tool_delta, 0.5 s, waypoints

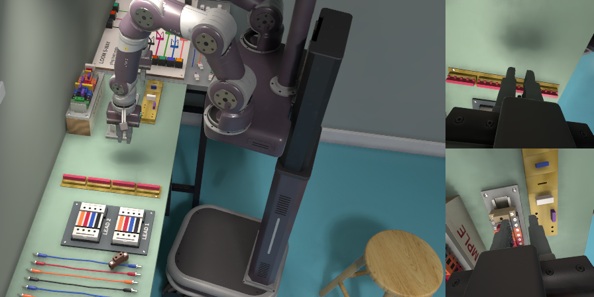R -157 1278 1519, -1 100 0, 100 1 -6, 28. L -164 1256 1222, 0 100 0, 100 0 -7, 15. Base. Camera 1378, 8 72 69, 99 -11 0

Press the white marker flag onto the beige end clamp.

R512549525500500500519 L500500500 B500500500
